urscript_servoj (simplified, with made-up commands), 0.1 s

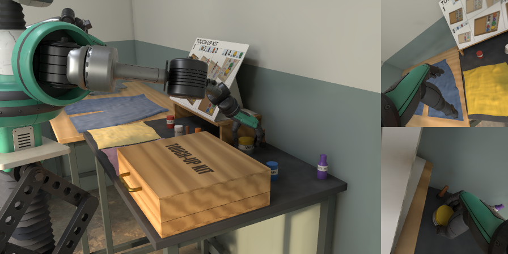R joints 83 47 -98 75 47 -57 91, 639 -328 37, 9 9 -99, 75 -66 0, 50, tips 15 14 124, 21 78 125, 4 79 125, -12 73 121, -27 75 110. L joints 88 77 -67 120 -108 78 -138, 479 287 283, 0 0 -100, -100 1 0, 96, tips 15 12 123, 21 -106 124, 4 -106 125, -13 -107 122, -28 -104 102. Torso joints 286. Base. Camera -412 -1020 509, 70 64 -31, 66 -75 -3
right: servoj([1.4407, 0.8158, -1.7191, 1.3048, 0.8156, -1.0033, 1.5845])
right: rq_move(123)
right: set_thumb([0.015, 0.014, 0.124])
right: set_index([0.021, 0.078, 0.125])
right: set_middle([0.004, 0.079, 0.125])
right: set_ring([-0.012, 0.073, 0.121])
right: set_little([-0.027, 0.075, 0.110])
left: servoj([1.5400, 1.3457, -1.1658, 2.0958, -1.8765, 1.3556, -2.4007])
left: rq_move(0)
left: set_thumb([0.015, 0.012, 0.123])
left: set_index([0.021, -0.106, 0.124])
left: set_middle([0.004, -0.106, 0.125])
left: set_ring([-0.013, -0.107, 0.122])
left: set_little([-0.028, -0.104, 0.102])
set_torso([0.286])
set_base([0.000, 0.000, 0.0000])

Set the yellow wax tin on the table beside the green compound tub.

right: servoj([1.4403, 0.8150, -1.7189, 1.3026, 0.8166, -1.0022, 1.5834])
right: rq_move(163)
right: set_thumb([0.016, 0.033, 0.122])
right: set_index([0.020, 0.069, 0.124])
right: set_middle([0.004, 0.071, 0.124])
left: servoj([1.5401, 1.3449, -1.1659, 2.0952, -1.8767, 1.3559, -2.4007])
set_base([0.000, 0.000, -0.0001])
